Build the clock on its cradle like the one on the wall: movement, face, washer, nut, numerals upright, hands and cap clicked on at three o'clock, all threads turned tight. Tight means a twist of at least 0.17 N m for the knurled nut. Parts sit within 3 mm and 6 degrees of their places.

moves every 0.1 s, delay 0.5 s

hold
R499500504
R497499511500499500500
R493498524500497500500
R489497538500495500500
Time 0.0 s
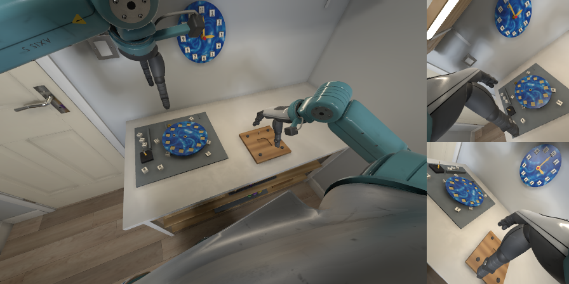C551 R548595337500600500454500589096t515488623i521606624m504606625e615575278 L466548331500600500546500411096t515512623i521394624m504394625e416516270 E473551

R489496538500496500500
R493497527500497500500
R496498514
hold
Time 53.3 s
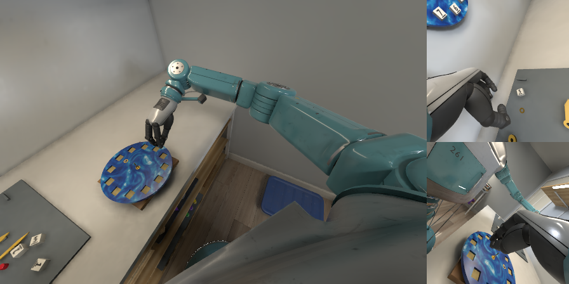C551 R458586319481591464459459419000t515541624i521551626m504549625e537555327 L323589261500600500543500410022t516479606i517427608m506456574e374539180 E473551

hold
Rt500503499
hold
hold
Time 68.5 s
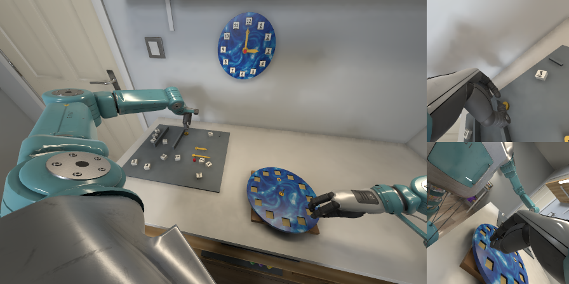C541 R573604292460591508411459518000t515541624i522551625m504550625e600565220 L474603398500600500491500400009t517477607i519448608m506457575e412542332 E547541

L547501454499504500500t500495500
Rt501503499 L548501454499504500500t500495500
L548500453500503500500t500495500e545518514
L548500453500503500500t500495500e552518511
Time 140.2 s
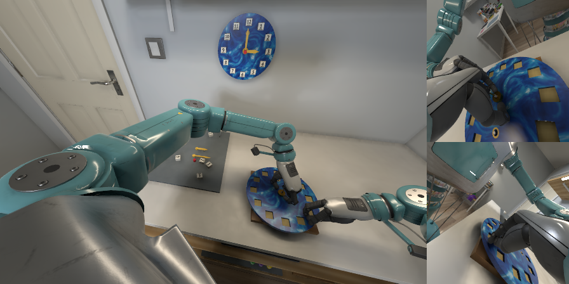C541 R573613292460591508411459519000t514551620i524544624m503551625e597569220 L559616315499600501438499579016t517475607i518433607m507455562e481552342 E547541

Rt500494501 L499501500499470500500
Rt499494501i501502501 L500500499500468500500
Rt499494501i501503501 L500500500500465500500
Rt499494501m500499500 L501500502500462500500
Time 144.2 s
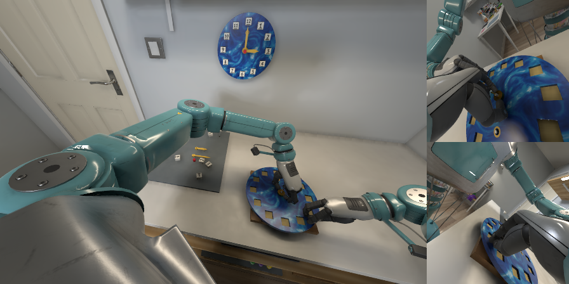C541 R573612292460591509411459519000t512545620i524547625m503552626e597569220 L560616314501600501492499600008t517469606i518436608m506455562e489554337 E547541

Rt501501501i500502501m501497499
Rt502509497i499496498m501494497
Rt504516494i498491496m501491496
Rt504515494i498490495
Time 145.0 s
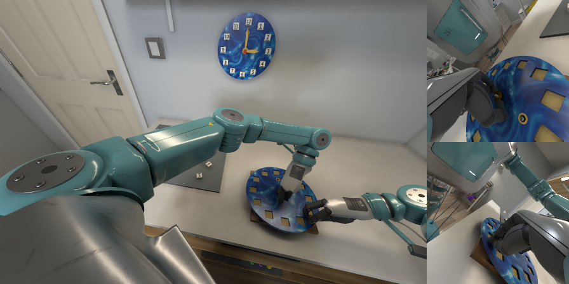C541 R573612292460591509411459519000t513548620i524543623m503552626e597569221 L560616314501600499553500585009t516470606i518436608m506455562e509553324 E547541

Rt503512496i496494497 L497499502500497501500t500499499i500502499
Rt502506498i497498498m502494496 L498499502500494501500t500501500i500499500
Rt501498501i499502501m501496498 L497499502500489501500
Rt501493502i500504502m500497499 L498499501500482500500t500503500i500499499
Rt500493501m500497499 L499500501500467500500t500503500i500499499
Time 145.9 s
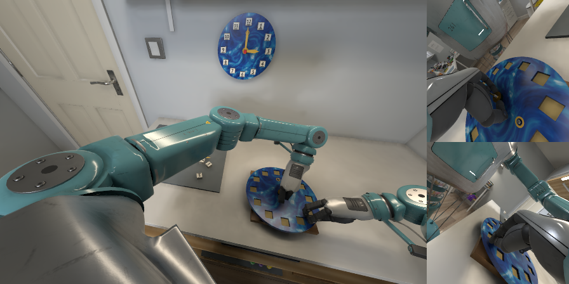C541 R573613292460591509411459519000t513549621i522547624m504552626e597569220 L559616314501600500538499592011t516471606i517434608m506455562e505553328 E547541

Rt500495501m500499500 L500499499498453500500e466483514
Rt499495501 L500500500499457500500i500501500m500501502
L500500500499463499500m500501506
Rt499495501 L500500499499467499500t501500500m500500507
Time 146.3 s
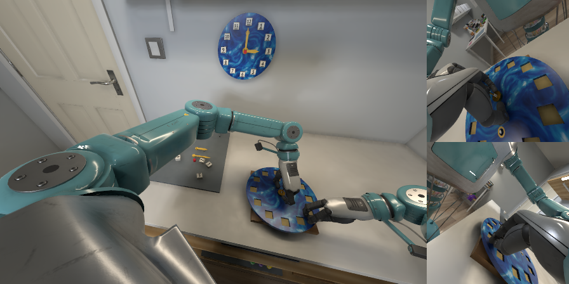C541 R573613292460591509411459519000t512547620i522546624m504552625e597569220 L559616315500600502463499593016t516474606i517431608m506455562e485552340 E547541

Ri502505501 L499500499499469500500m500500506e495491501
Rt499495501 L499500500499470500500m500500505e492506501
L500500501500471500500m500501504
L501500502500476500500m500501504
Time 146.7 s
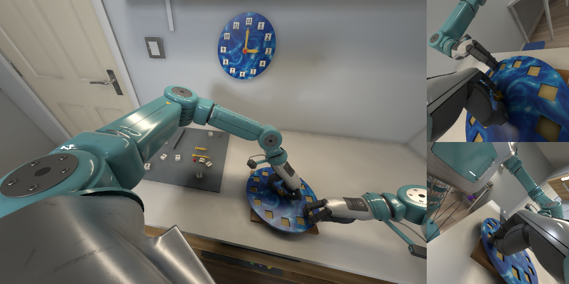C541 R573612292460591509411459519000t512547620i523546624m503552626e597569220 L559616315500600501415499553015t516474606i517432608m506456564e474544344 E547541

L501499501500487499500m500500502
Rt499496501
hold
Rt499496501
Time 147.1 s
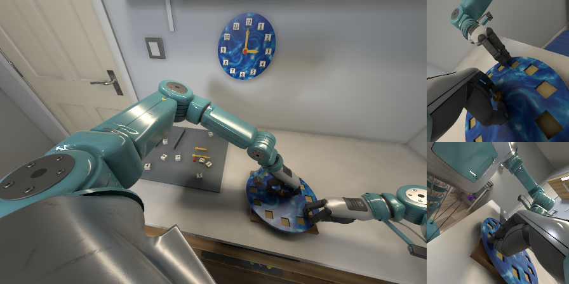C541 R573613292460591509411459519000t512545619i523546624m503551625e597569220 L558616315499600500401499511015t517474606i517432608m506456572e472544345 E547541

L501501500500501500500t500496500i500504500m500500501
L501501500500504500500t500495500i500505500
L500501500500508501500
Rt501500501i501503501m500498499 L500501500500513501500i500499500
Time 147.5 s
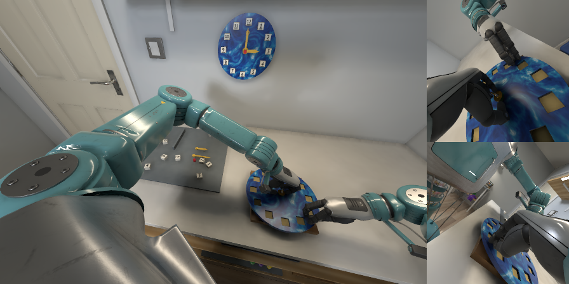C541 R573613292460591509411459519000t511544619i523546624m503552625e597569220 L559616315500600500400500500015t517474606i517432608m506456574e471546345 E547541

Rt502509498i500497499m501495498 L500501500500519500500i500499500e504488500
Rt503516495i498492496m501492496 L500501500500525500500t500502500i500503499m500500499
Rt504516495i498491496 L501501501500528500500t500500499i501507498m500500497
Ri497493496 L501500500500531500500t501497498i502508497e505513498
Ri497496498 L500500499500536500500i501507497m500500497e507529496
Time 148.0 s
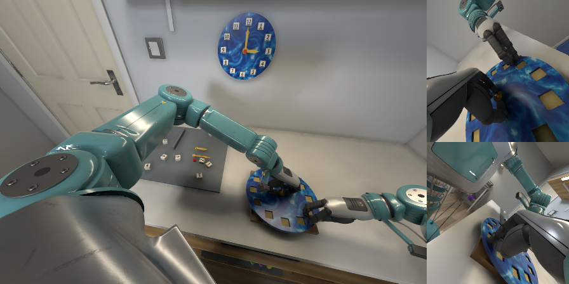C541 R573613292460591509411459519000t511543620i524547624m503552625e597569220 L559616315500600500401500511009t517470606i517435608m506456574e472545345 E547541

Rt504512495 L499500499499536500500t501495498i501507497m500500497
Rt504512495 L499500499499529500500m500500497
Ri497494497 L499500499500519500500m500500497
Rt503507497i498497498m501493497 L498500499500510500500m500500497
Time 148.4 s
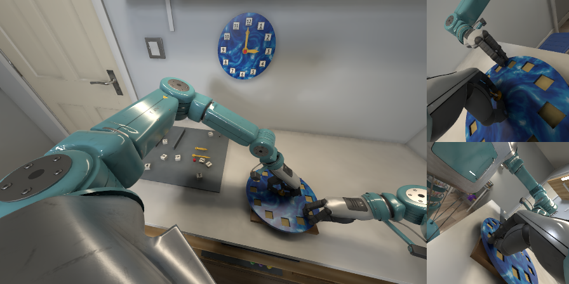C541 R573613292460591509411459519000t513548620i524543623m503552626e597569220 L559616315500600500413499549009t517470606i518436608m506456572e474544344 E547541

Rt502499501i498501501m501496499 Li501507497m500500497
Rt501494502i499505502m501497499 Lm500500497
hold
Rm500497499 Lm500500497
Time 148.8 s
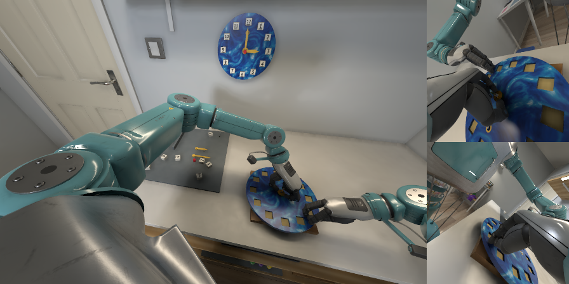C541 R573613292460591508411459519000t513549620i523544623m503552626e597569220 L559616315500600500438500579008t517469606i518436608m506456569e479552342 E547541

Rt501496501i501502501
Rm500498499
Rt501496501 Lm500499499
Ri501503501 L498500499500505500500t501493497i502510496m500499500
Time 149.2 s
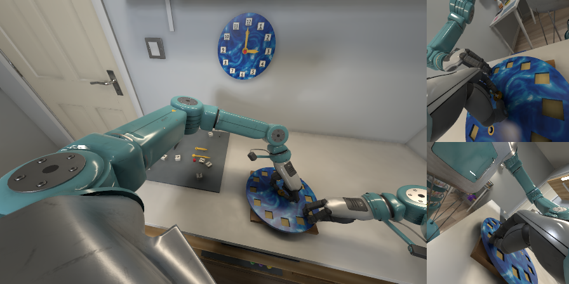C541 R573613292460591509411459519000t512547621i522547624m504552626e597569220 L559616315500600499443501582008t517469606i518436608m507456565e479552342 E547541

Rm500498500 L498500498501517500500t502488495i503514493
Ri501503501 L498501498501525500500
L498501498500523501500t502486494i503515492
L497501498500516501500
Rt500496501
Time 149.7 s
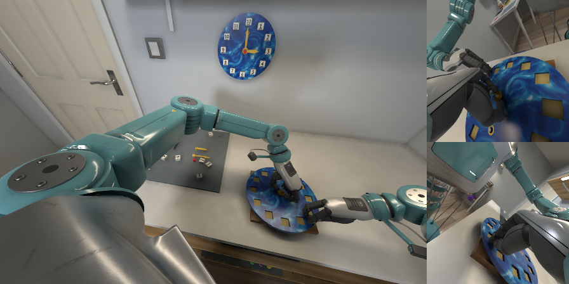C541 R573613292460591509411459519000t512546621i523547625m503552626e597569220 L559616315500600499443501582008t517469606i518436608m507456563e480552342 E547541

hold
Rt501503499i500498499m500496498
Rt503511496i499492497m501494497
Rt504516494i498490495m501492496
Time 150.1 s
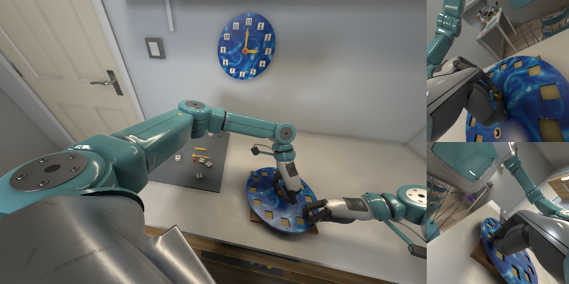C541 R573613292460591508411459519000t512545621i523548625m503552626e597569220 L560616314500600500470500595008t516469606i519437608m506455563e487554338 E547541

hold
hold
Rt503512495i497496498 L497501499500514500500t505486494m500500499e511498495
Rt503512495 L497501499500526500500
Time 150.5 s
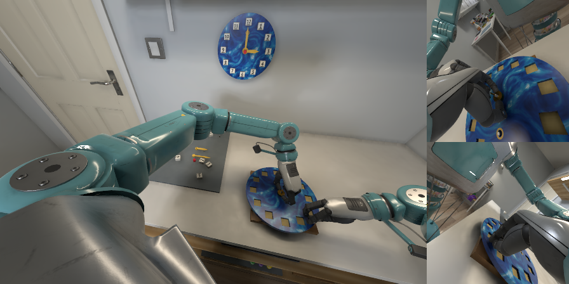C541 R573613292460591508411459519000t512546620i523546624m503552626e597569220 L560616314500600500474500596008t515469606i519437608m506455563e487554338 E547541

Rt503511495i496495497m502492496 L497501498500525501500
L496501499500518501500
Rt502504498i498497498m501494497 L496501499500510501500
Rt501496501i500501501m500496499
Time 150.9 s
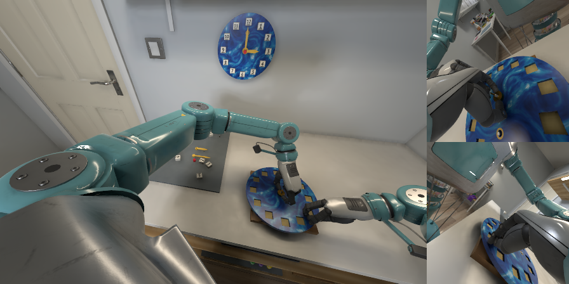C541 R573613292460591508411459519000t513550620i524543623m503552626e597569220 L560616314500600500476500597008t515469606i519437608m506455563e489554337 E547541

Rt500493502i501504502m500497499 Lt506486494i501514493
hold
Ri501503501
Rt500494501m500498500
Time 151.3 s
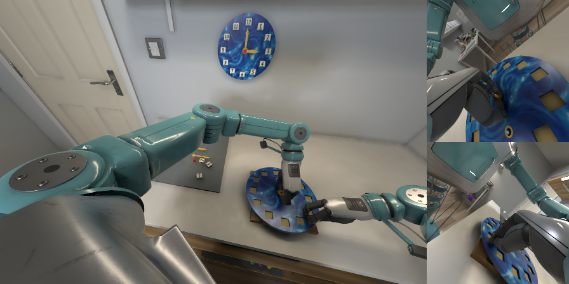C541 R573613292460591509411459519000t513550620i522545623m504552626e597569220 L559616314501600500507500600008t515469606i519437608m507455562e496554333 E547541

hold
Ri502504501
Rt499495501 L497501499500503500500
L496501499500514500500
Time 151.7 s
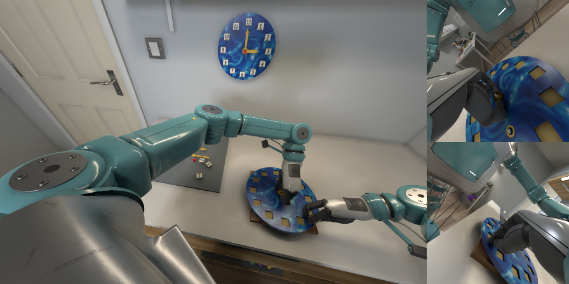C541 R573613292460591509411459519000t512548620i522546624m503552626e597569221 L559616314500600500508500600008t515469606i518437608m507455562e497554333 E547541

Rt499495501 L496501499500524501500
Ri502506502 L496501499500524501500
L496501500500518501500
Ri503506502 L496501500501510501500
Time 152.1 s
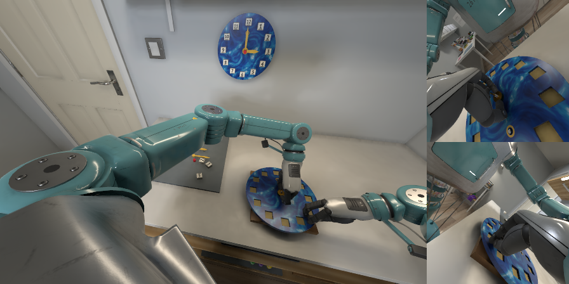C541 R573613292460591508411459519000t512546620i523545624m503551626e597569220 L560616314501600500512500599008t516469606i518437608m507455562e497554333 E547541

hold
Rt499497501
Ri501503501
Rt501506499i499497499m501496498
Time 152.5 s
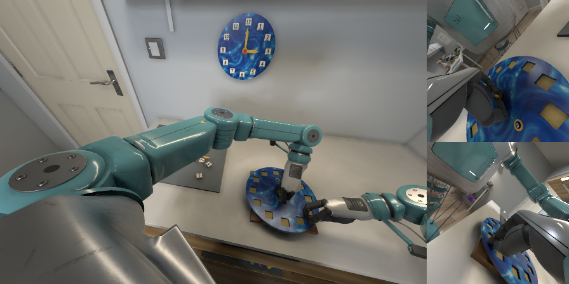C541 R573613292460591508411459519000t512545620i523546624m503552626e597569221 L559616314501600499539500592008t517470607i518438608m507455562e504554327 E547541

Rt502514495i498492496m501493496
Rt503517494i497489495m501492496
Rt503514495
Ri497495498 Lt503489495i502509495
Rt503512495 L497500501500497501500t501496499i501503499
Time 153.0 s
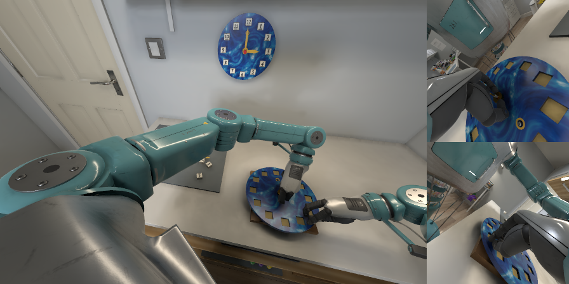C541 R573613292460591509411459519000t512545620i525548625m503551626e597569221 L559617313501600500542500591008t519470607i518439608m507455562e505554327 E547541

Rm502492496 L497499501500493501500t500501500i500499500e493497507
Rt503511495i496494497 L498499501501488500500t499501500
Rt503508497i497496498m502493497 L499500501501482500500t500502499i500498499
Rt501501500i498500500m501495498 L499500502500468500500t500503499i500498499
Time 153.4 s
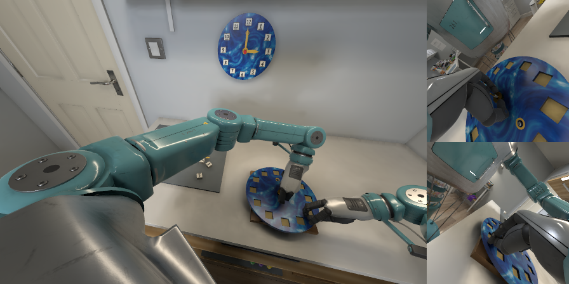C541 R573613292460591508411459519000t513549620i524543623m502551625e597569221 L559617313500600500542500591008t519470607i518438608m507455562e505554327 E547541

Rt500494502i499505501m501498499 L500500502500455500500t500505500i499495500m500500502e459500526
Rt500494502m500498499 L500500502500449500500t499504500i499495500m500501506
Ri500503501 L500500502500448500500t499501500i499495500m500501509
Rt500495501 L499500502500449500500i500499500m500502508e459489517
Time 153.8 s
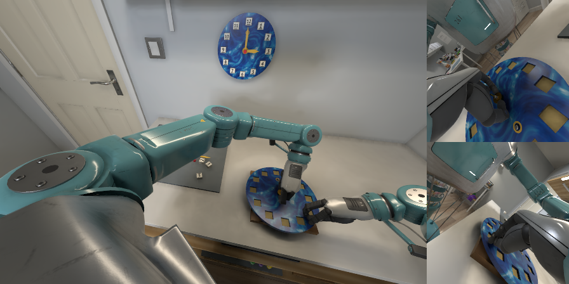C541 R573612292460591509411459519000t514550620i523544623m503552625e597569220 L559616314500600500526500596010t518471607i518436608m507455562e501554330 E547541

L499500502500451500500m500500506e468478513
Ri502503501m500498500 L500500501500458499500t500499500
Rt500495501 L500500500499464499500i500501500m500499502
Ri502504501 L499500499499467500500e491489503
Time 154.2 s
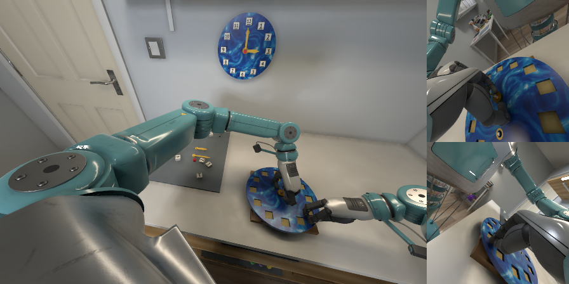C541 R573612292460591509411459519000t512547621i522546624m503552626e597569220 L559616314500600501458499591017t518476607i517431608m507456567e483553340 E547541

Rm500499500 L499500499499471500500e491501502
Rt499496501 L501499500500475500500
Rt499496501 L501499501500482500500
L501500501
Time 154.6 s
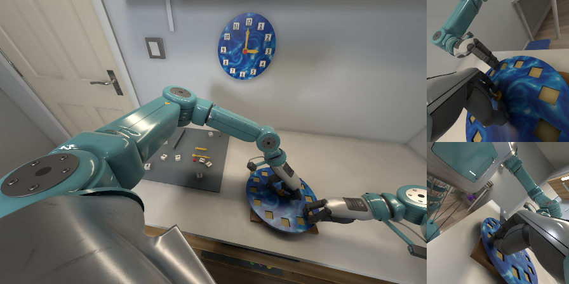C541 R573613292460591509411459519000t512547620i523546624m503552626e597569221 L559616315500600501412499548016t517475607i517432608m507456573e473545344 E547541

Rt499496501
Ri502506502
Rt499496501
hold
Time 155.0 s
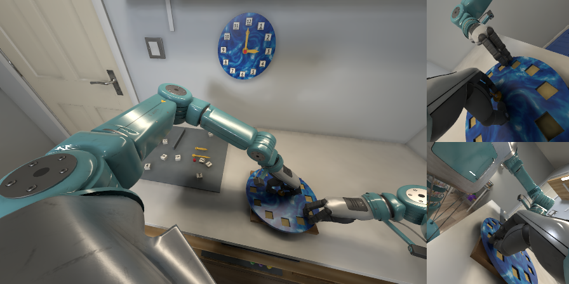C541 R573612292460591509411459519000t512546620i523545624m503551626e597569220 L559616315500600500401500514015t517475607i517432608m507456574e471545345 E547541

Rt499496501i502505502
hold
Ri501502501 Lt500499500i500501500
Rt500503500i499497499m501497499 Lt500495500i500505500
Rt502511496i498490496m501495497 L500500500500502499500
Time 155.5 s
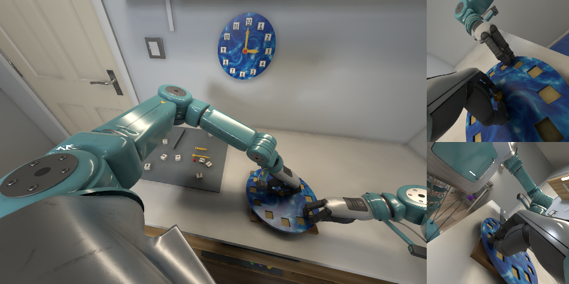C541 R573612292460591509411459519000t512545620i524548625m503551626e597569220 L559616315500600500401500512015t517475607i517432608m507456574e471546345 E547541

Rt503516494i497488494m501493496 L501501500500504500500i501505500
Rt503515494m501492496 L500502500500506500500i500499499
Rt503514495i497496497 L500502499500511500500t500502499i500502499
Rt504513495 L500502500500517500500t500497498i501507497m500500499
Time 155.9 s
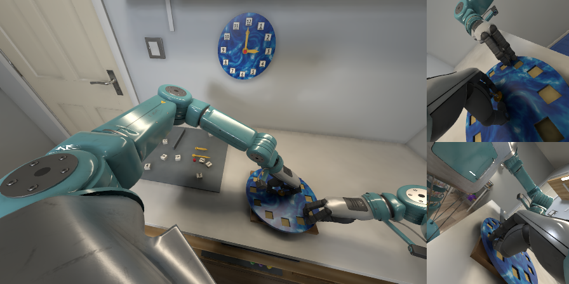C541 R573612292460591509411459519000t512543620i525551626m503551626e597569220 L559616315500600500401500512015t517474607i517432608m507456574e471546345 E547541

L501501500500518500500t501492496i502512495m500500497
Rt503512495i497495498 L501500500500514500500t501488494i503514493
Rt503511495 L500500500500508500500t501489495m500500497
Rt502503499i498499500m501494498 Lt501487495i503514494m500500497
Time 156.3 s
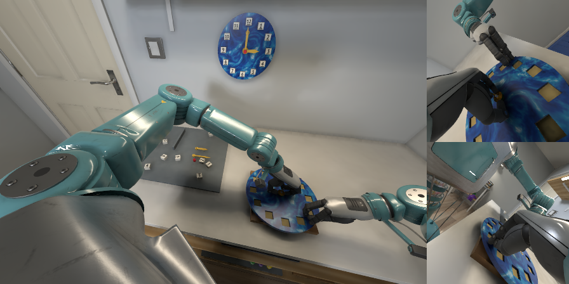C541 R573613292460591509411459519000t513548620i524542623m503551625e597569220 L559616315500600500402500520010t517470607i518435608m507456574e471545345 E547541

Rt501496502i499503502m501497499 L500500499500501500500m500500497
Rt500494502i500504502m500498499 Lm500500497
Rm500498499 Lt502487494m500500497
hold
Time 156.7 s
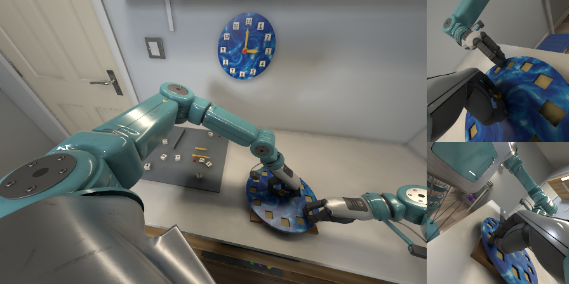C541 R573613292460591509411459519000t513549620i523544623m503552626e597569220 L559617314500600500409500541007t518469606i518438607m507456571e473545344 E547541

Ri501503501 Li500513493m500500497
Rt500495501m500498500
hold
Ri501503501 L499501500500507500500m500499498
